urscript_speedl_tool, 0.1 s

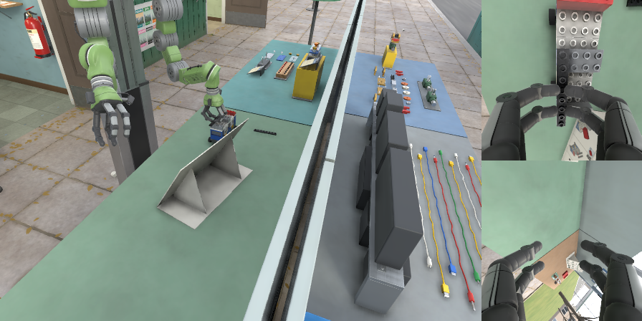R -347 490 724, 29 67 -68, 69 -64 -33, 59, tips 19 -38 147, 18 38 147, -18 37 146, -18 -38 146. L -95 762 1309, 7 100 -2, 93 -7 -36, 5, tips 18 10 129, 18 -10 129, -18 -13 130, -18 13 131. Base. Camera 880, 3 61 79, 100 -5 0

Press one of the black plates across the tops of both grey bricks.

speedl(in_tool([0.000, 0.000, 0.000, 0.00, 0.00, 0.00]), a=5) # right
rq_move(134) # right
set_thumb([0.000, 0.000, 0.000]) # right
set_index([0.000, 0.000, 0.000]) # right
set_middle([0.000, 0.000, 0.000]) # right
set_ring([0.000, 0.000, 0.000]) # right
speedl(in_tool([0.000, 0.000, 0.000, 0.00, 0.00, 0.00]), a=5) # left
rq_move(255) # left
set_thumb([0.000, 0.000, 0.000]) # left
set_index([0.000, 0.000, 0.000]) # left
set_middle([0.000, 0.000, 0.000]) # left
set_ring([0.000, 0.000, 0.000]) # left
set_base([0.000, 0.000, 0.00])
